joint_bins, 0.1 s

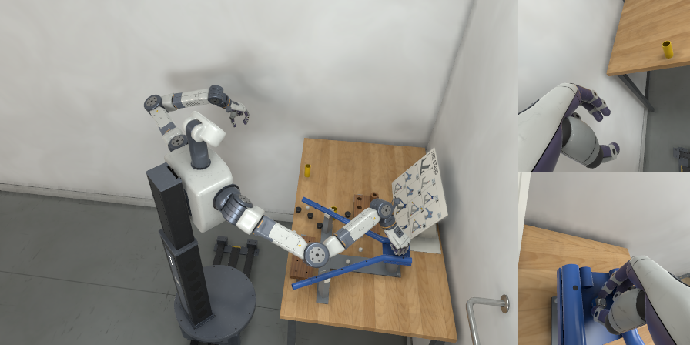R joints 48 54 -24 71 21 -95 68, 578 -626 940, 0 0 -100, 21 -98 0, 5, tips 15 32 124, 16 59 125, 7 44 71, -9 40 63, -21 39 57. L joints 104 86 -82 130 83 -76 38, 438 321 1085, 0 0 -100, -99 15 0, 41, tips 15 -19 125, 23 -75 125, 7 -74 125, -10 -40 66, -21 -39 59. Torso joints 675. Base. Camera -468 -1176 2425, 40 59 -70, 81 -58 -3

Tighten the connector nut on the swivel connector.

133 123 126 122 121 120 138 0 128 129 128 127 127 128 128 128 127 128 128 128 128 128 128 128 128 128 128 128 128 128 107 128 128 128 128 128 128 128 128 128 128 128 128 128 128 128 128 128 128 128
